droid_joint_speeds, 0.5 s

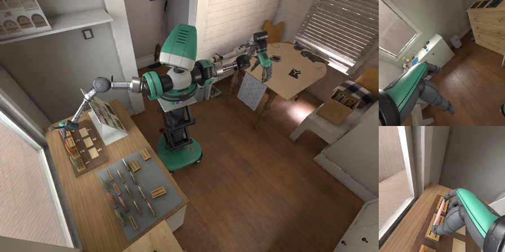R joints 57 115 -110 65 73 -58 148, -78 -875 151, -2 -44 -90, -98 -16 9, 49, tips 15 3 124, 15 90 125, 6 44 66, -10 41 60, -21 40 54. L joints 123 76 -59 100 93 -115 23, 343 392 591, 0 0 -100, -100 0 0, 96, tips 15 12 123, 21 -106 124, 4 -106 125, -13 -107 122, -28 -104 102. Torso joints 342. Base. Camera 973 -466 1268, -52 32 -79, 45 89 6

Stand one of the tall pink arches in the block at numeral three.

[0.01, -0.05, -0.06, -0.04, 0.02, 0.04, 0.02, 0.64, 0.000, 0.000, 0.000, 0.000, 0.000, 0.000, 0.000, 0.000, 0.000, 0.000, 0.000, 0.000, 0.000, 0.000, 0.000, 0.00, -0.01, 0.00, 0.00, 0.00, 0.00, 0.00, 0.00, 0.000, 0.000, 0.000, 0.000, 0.000, 0.000, 0.000, 0.000, 0.000, 0.000, 0.000, 0.000, 0.000, 0.000, 0.000, 0.000, 0.000, 0.000, 0.000]
